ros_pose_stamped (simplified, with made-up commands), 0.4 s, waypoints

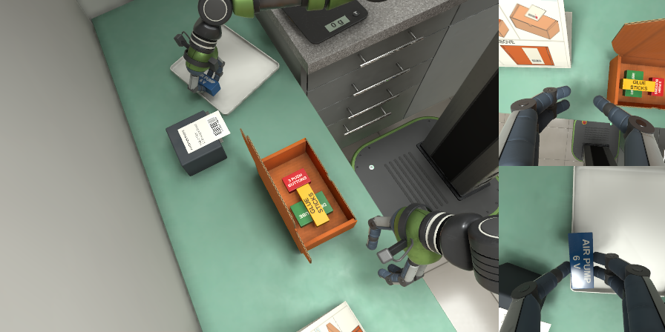R 616 -379 869, 7 -13 -99, -89 -46 0, 27, tips 0 -22 145, 12 22 147, -12 21 146. L 493 213 966, 34 0 -94, 0 -100 0, 33, tips 0 26 145, 12 -24 146, -12 -25 147. Base. Camera 669 244 1656, -6 -40 -91, -90 42 -13
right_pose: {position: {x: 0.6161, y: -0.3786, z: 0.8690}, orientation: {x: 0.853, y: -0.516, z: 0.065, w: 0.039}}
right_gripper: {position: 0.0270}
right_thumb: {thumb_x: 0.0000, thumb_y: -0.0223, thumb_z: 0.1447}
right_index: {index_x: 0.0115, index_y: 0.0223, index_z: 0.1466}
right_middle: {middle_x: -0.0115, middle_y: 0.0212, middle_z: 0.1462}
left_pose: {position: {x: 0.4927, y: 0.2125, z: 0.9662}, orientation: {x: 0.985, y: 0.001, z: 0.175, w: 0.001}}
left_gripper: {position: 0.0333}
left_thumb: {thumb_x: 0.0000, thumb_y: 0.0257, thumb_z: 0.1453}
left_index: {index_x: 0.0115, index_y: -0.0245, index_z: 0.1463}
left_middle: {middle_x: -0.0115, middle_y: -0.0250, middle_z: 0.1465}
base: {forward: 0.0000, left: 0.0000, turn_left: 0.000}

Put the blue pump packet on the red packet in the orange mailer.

right_pose: {position: {x: 0.5975, y: -0.3425, z: 0.9104}, orientation: {x: 0.896, y: -0.437, z: 0.070, w: 0.036}}
right_gripper: {position: 0.0121}
right_thumb: {thumb_x: 0.0000, thumb_y: -0.0121, thumb_z: 0.1413}
right_index: {index_x: 0.0115, index_y: 0.0141, index_z: 0.1444}
right_middle: {middle_x: -0.0115, middle_y: 0.0136, middle_z: 0.1438}
left_pose: {position: {x: 0.4929, y: 0.2123, z: 0.9661}, orientation: {x: 0.985, y: 0.001, z: 0.175, w: 0.001}}
left_gripper: {position: 0.0331}
left_thumb: {thumb_x: 0.0000, thumb_y: 0.0258, thumb_z: 0.1453}
left_index: {index_x: 0.0115, index_y: -0.0246, index_z: 0.1462}
left_middle: {middle_x: -0.0115, middle_y: -0.0254, middle_z: 0.1465}
base: {forward: -0.0001, left: -0.0001, turn_left: 0.000}
